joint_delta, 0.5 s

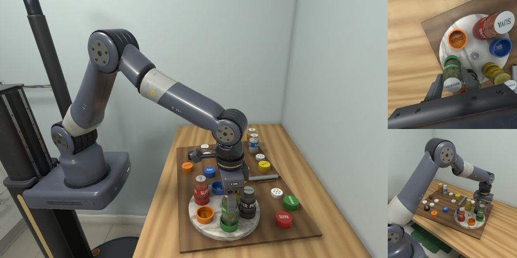R joints 18 48 67 0 65 -26, 578 -171 121, 1 0 -100, -13 99 0, 43. Torso joints 571. Base. Camera 550 -625 556, -11 90 -43, 99 9 -6

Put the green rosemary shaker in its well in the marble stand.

R500506507500487500495 B500500500
